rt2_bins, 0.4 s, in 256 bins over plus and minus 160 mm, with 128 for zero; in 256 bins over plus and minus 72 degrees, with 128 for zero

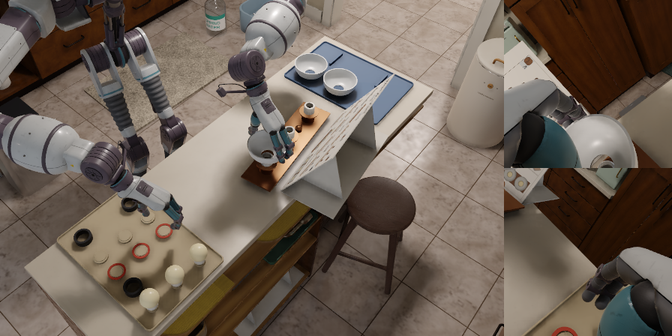R 780 -297 92, 1 2 -100, 85 53 2, 74, tips 21 11 153, 34 105 155, 9 105 154. L 785 89 150, 0 0 -100, -100 -9 0, 119, tips 20 15 151, 30 -131 153, 6 -128 155. Camera 1557 -551 1267, -50 38 -78, 60 80 0

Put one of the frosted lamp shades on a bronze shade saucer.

0 128 128 128 128 128 128 96 128 128 128 128 128 128 128 128 128 127 128 113 127 128 128 22 128 128 128 128 128 128 128 128 128
